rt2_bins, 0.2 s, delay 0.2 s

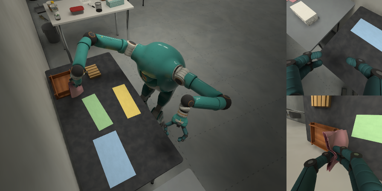R 577 -338 202, -7 -52 -85, 14 84 -53, 0, tips 0 -7 146, 12 4 147, -12 4 148. L 498 422 189, 57 11 -82, 20 -98 0, 56, tips 0 37 134, 12 -36 136, -12 -36 136. Base. Camera 988 523 1136, -52 -35 -78, -60 80 4

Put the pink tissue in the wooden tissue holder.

0 120 82 127 124 129 118 255 128 128 128 128 128 128 128 128 128 128 128 128 128 128 128 143 128 128 128 128 128 128 128 128 128 128 128 128
